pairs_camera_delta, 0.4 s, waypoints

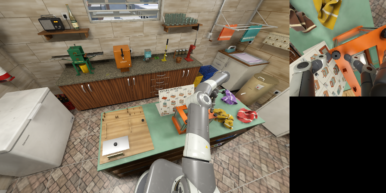R 573 48 925, -1 71 70, -26 68 -69, 36, tips 0 -31 176, 30 125 157, 0 28 178, -30 123 158. Base. Camera 936, 0 -70 -72

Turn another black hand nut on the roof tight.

position x=+3 y=-1 z=+1 rotation rx=+0.0 ry=+0.5 rz=-0.2 grip=-1 thumb thumb_x=+0 thumb_y=+1 thumb_z=+0 index index_x=+0 index_y=+0 index_z=+0 middle middle_x=+0 middle_y=+0 middle_z=+0 ring ring_x=+0 ring_y=+2 ring_z=-1 | base forward=+0 left=+0 turn_left=+0.0
